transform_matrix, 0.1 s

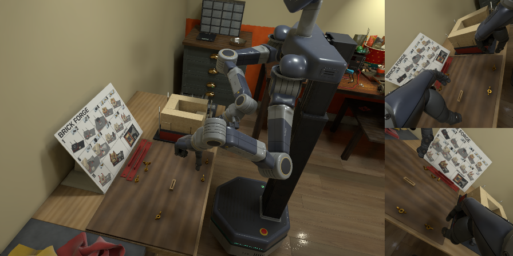R 323 260 128, 0 -1 -100, 100 -1 0, 7, tips 15 31 124, 15 62 126, 6 44 75, -10 40 66, -22 39 60. L 380 461 189, 0 0 -100, -76 65 0, 80, tips 15 1 124, 24 -94 126, 7 -94 126, -10 -41 66, -21 -39 60. Base. Camera 282 1131 832, 12 -80 -59, -98 -20 8
right matrix: 0.005 1.000 -0.002 0.323 1.000 -0.005 -0.010 0.260 -0.010 -0.002 -1.000 0.128; gripper: 0.007; thumb: 0.015 0.031 0.124; index: 0.015 0.062 0.126; middle: 0.006 0.044 0.075; ring: -0.010 0.040 0.066; little: -0.022 0.039 0.060
left matrix: -0.646 -0.763 0.001 0.380 -0.763 0.646 -0.005 0.461 0.003 -0.004 -1.000 0.189; gripper: 0.080; thumb: 0.015 0.001 0.124; index: 0.024 -0.094 0.126; middle: 0.007 -0.094 0.126; ring: -0.010 -0.041 0.066; little: -0.021 -0.039 0.060
base: 0.000 0.000 0.000

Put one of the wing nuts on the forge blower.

right matrix: 0.004 1.000 0.000 0.324 1.000 -0.004 -0.004 0.261 -0.004 0.000 -1.000 0.080; gripper: 0.008; index: 0.015 0.063 0.126; middle: 0.006 0.043 0.075; little: -0.021 0.039 0.060
left matrix: -0.646 -0.763 0.001 0.380 -0.763 0.646 -0.004 0.461 0.003 -0.004 -1.000 0.190; thumb: 0.015 0.000 0.124; little: -0.021 -0.039 0.059
